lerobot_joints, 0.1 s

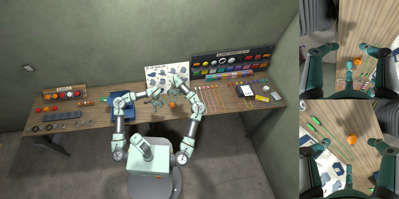R joints 109 23 -93 65 -120 125 55, 594 -166 1002, 0 1 -100, -56 83 0, 102, tips 0 -59 147, 51 29 147, -51 29 147. L joints 115 9 -97 83 -100 110 87, 484 -14 998, 0 0 -100, 65 76 0, 59, tips 0 37 147, 32 -19 146, -32 -19 147. Torso joints 245. Base. Camera -237 -144 2238, 54 14 -83, 9 -99 -10
{"right_j1.pos": 108.7, "right_j2.pos": 22.9, "right_j3.pos": -93.1, "right_j4.pos": 65.0, "right_j5.pos": -120.0, "right_j6.pos": 125.3, "right_j7.pos": 55.0, "right_grip.pos": 72, "right_thumb_x.pos": 0.0, "right_thumb_y.pos": -59.1, "right_thumb_z.pos": 146.6, "right_index_x.pos": 50.9, "right_index_y.pos": 29.3, "right_index_z.pos": 146.5, "right_middle_x.pos": -50.8, "right_middle_y.pos": 29.2, "right_middle_z.pos": 146.7, "left_j1.pos": 115.5, "left_j2.pos": 8.7, "left_j3.pos": -97.3, "left_j4.pos": 83.4, "left_j5.pos": -100.3, "left_j6.pos": 109.8, "left_j7.pos": 86.7, "left_grip.pos": 41, "left_thumb_x.pos": 0.0, "left_thumb_y.pos": 37.4, "left_thumb_z.pos": 146.8, "left_index_x.pos": 32.2, "left_index_y.pos": -18.6, "left_index_z.pos": 146.4, "left_middle_x.pos": -32.4, "left_middle_y.pos": -18.6, "left_middle_z.pos": 146.8, "t1.pos": 245.2, "forward.pos": 0.0, "left.pos": 0.0, "turn_left.pos": 0.0}

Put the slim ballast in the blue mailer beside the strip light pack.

{"right_j1.pos": 108.7, "right_j2.pos": 23.0, "right_j3.pos": -93.1, "right_j4.pos": 65.1, "right_j5.pos": -120.0, "right_j6.pos": 125.3, "right_j7.pos": 55.0, "right_grip.pos": 72, "right_thumb_x.pos": 0.0, "right_thumb_y.pos": -58.8, "right_thumb_z.pos": 146.6, "right_index_x.pos": 51.3, "right_index_y.pos": 29.4, "right_index_z.pos": 146.5, "right_middle_x.pos": -51.2, "right_middle_y.pos": 29.2, "right_middle_z.pos": 146.7, "left_j1.pos": 115.5, "left_j2.pos": 8.6, "left_j3.pos": -97.3, "left_j4.pos": 83.4, "left_j5.pos": -100.3, "left_j6.pos": 109.8, "left_j7.pos": 86.8, "left_grip.pos": 41, "left_thumb_x.pos": 0.0, "left_thumb_y.pos": 37.5, "left_thumb_z.pos": 146.8, "left_index_x.pos": 32.5, "left_index_y.pos": -18.1, "left_index_z.pos": 146.3, "left_middle_x.pos": -31.7, "left_middle_y.pos": -18.1, "left_middle_z.pos": 146.7, "t1.pos": 245.2, "forward.pos": 27.6, "left.pos": -52.5, "turn_left.pos": -2.2}
